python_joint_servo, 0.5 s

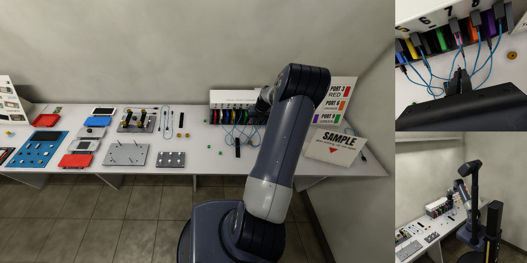R joints 18 53 72 3 47 -20, 600 -168 884, 16 -1 -99, -1 -100 1, 6. Torso joints 523. Base. Head 0 52. Camera 17 153 1541, 61 0 -79, 0 -100 0
arm.servo_j([0.319, 0.924, 1.253, 0.058, 0.814, -0.344])
arm.gripper.move(0.006)
torso.move(0.523)
base.move(0.000, 0.000, 0.000)
head.move(0.000, 0.909)

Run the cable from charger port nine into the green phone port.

arm.servo_j([0.278, 1.027, 1.177, 0.047, 0.796, -0.297])
arm.gripper.move(0.000)
head.move(-0.003, 0.906)
